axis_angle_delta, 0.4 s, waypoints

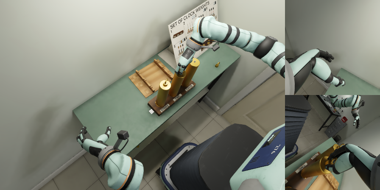R 480 -97 246, 0 -1 -100, -11 99 -1, 11, tips 13 27 104, 20 50 105, 5 51 105. L 468 350 322, 63 -44 -64, -58 -82 0, 66, tips 13 0 105, 20 -79 106, 5 -79 105. Base. Camera 265 337 866, 34 -31 -89, -65 -76 2

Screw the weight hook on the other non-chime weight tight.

right position: 0.0 0.0 0.0; rotation: 0.00 -0.01 -1.00 49.0; gripper: 0.0; thumb: 0.2 2.2 -0.9; index: -0.2 -1.1 -0.4; middle: -0.1 -1.3 -0.6
left position: 0.0 0.1 -0.1; rotation: -0.18 0.91 -0.37 0.2; gripper: 6.7; thumb: 0.0 0.0 0.0; index: 0.0 0.0 0.0; middle: 0.0 0.0 0.0
base: 0.0 -0.1 0.0
